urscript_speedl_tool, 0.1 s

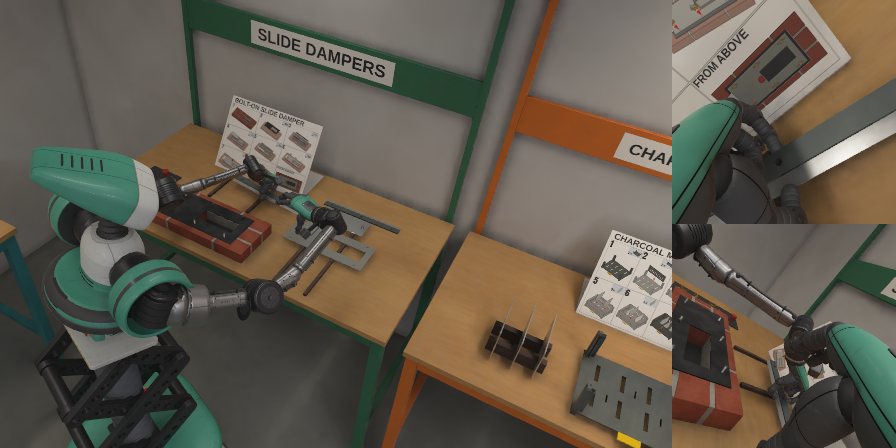R -63 1203 1405, -41 82 41, -57 -58 58, 96, tips 15 -12 123, 21 106 124, 4 106 125, -13 107 122, -28 104 102. L -160 1382 1726, -8 100 -2, -47 -5 -88, 18, tips 17 -23 108, 17 -68 108, 7 -45 63, -10 -42 56, -22 -42 51. Base. Camera 1397, 5 66 75, 100 -8 0

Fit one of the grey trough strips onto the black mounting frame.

speedl(in_tool([0.000, 0.000, 0.000, 0.00, 0.00, 0.00]), a=5) # right
rq_move(0) # right
set_thumb([0.000, 0.000, 0.000]) # right
set_index([0.000, 0.000, 0.000]) # right
set_middle([0.000, 0.000, 0.000]) # right
set_ring([0.000, 0.000, 0.000]) # right
set_little([0.000, 0.000, 0.000]) # right
speedl(in_tool([-0.001, 0.010, -0.008, 0.00, 0.00, 0.00]), a=5) # left
rq_move(247) # left
set_thumb([0.000, 0.000, 0.000]) # left
set_index([0.000, 0.000, 0.000]) # left
set_middle([0.000, 0.000, 0.000]) # left
set_ring([0.000, 0.000, 0.000]) # left
set_little([0.000, 0.000, 0.000]) # left
set_base([0.000, 0.000, 0.00])
